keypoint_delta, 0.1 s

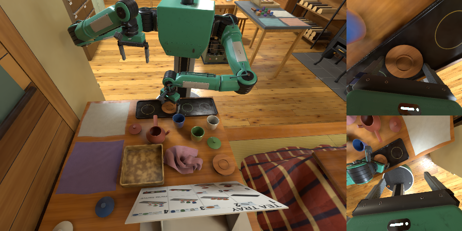R -177 412 715, 0 100 0, -98 0 18, 110. L -4 706 672, 0 100 1, -76 0 64, 110. Base. Camera 725, 2 76 65, 100 -2 0

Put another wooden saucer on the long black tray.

R500500500500500500500500500 L500484500
